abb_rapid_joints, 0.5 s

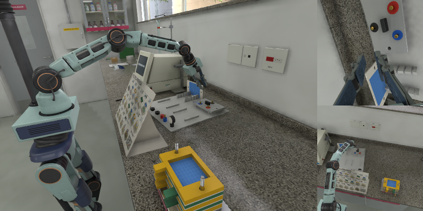R joints -15 64 -31 47 43 45 66, 850 61 151, 52 9 -85, -84 -12 -53, 24. Torso joints 450. Base. Camera 269 -865 498, 27 87 -41, 95 -32 -7
MoveAbsJ [-14.7,64.5,-31.3,46.8,43.0,45.0,65.6], vmax, fine, tool0;
g_MoveTo 24.1;
Set_torso [449.8];
Set_base [0.0,0.0,0.0];

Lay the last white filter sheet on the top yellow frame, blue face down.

MoveAbsJ [-14.7,65.5,-30.6,46.3,43.6,42.6,65.2], vmax, fine, tool0;
Set_base [-0.2,0.0,0.0];
